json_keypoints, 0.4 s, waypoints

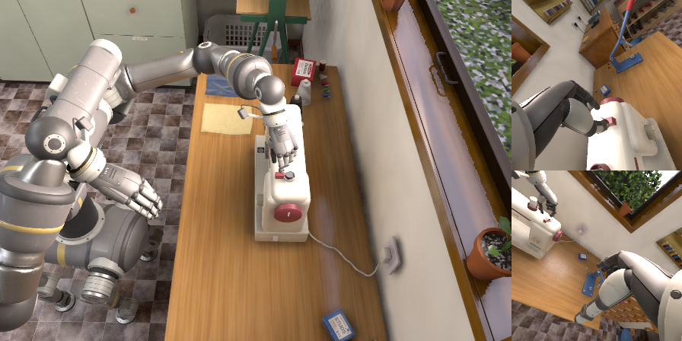R 489 -253 525, 0 0 -100, 100 0 0, 81, tips 13 -10 103, 18 89 104, 3 90 105, -11 90 102, -24 88 86. L 750 31 345, 4 -4 -100, -54 84 -5, 12, tips 14 -23 104, 12 -59 106, 6 -36 62, -8 -34 55, -18 -33 50. Camera 767 -627 1206, -7 59 -81, 98 17 4
{"right": {"points": [489.2, -253.3, 644.6, 439.0, -253.3, 524.6, 539.6, -253.3, 524.7], "thumb": [12.5, -10.3, 103.3], "index": [17.8, 89.0, 104.3], "middle": [3.3, 89.6, 105.3], "ring": [-10.6, 89.9, 102.2], "little": [-23.7, 87.8, 85.8]}, "left": {"points": [745.9, 36.0, 464.3, 741.6, 44.4, 343.7, 758.6, 17.7, 345.4], "thumb": [14.2, -23.5, 104.1], "index": [12.4, -59.4, 105.7], "middle": [5.7, -36.2, 62.1], "ring": [-8.1, -34.0, 55.1], "little": [-18.2, -33.0, 49.8]}}

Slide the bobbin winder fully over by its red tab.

{"right": {"points": [489.6, -253.1, 643.9, 439.4, -253.1, 523.9, 540.0, -253.1, 524.0]}, "left": {"points": [677.0, 61.2, 498.9, 685.0, 52.9, 378.1, 708.7, 27.8, 386.6], "thumb": [12.5, -19.9, 104.5], "index": [13.0, -59.1, 106.2], "middle": [5.6, -36.2, 62.2], "ring": [-8.4, -34.4, 55.1], "little": [-18.0, -32.8, 49.4]}}
